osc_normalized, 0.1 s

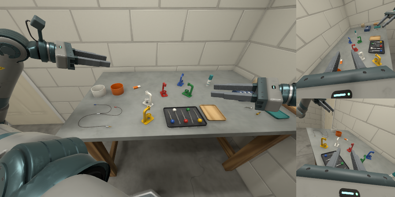R 578 -5 1049, 10 94 -32, 99 -6 15, 44. L 404 460 1138, 88 -33 -35, -41 -89 -19, 47. Camera 125 48 1287, 65 42 -63, 54 -84 0

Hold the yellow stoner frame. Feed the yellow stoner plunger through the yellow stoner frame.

[-0.018, -0.004, -0.053, -0.026, 0.015, -0.051, 0.59, -0.002, -0.057, -0.058, 0.018, 0.025, -0.105, 0.65]
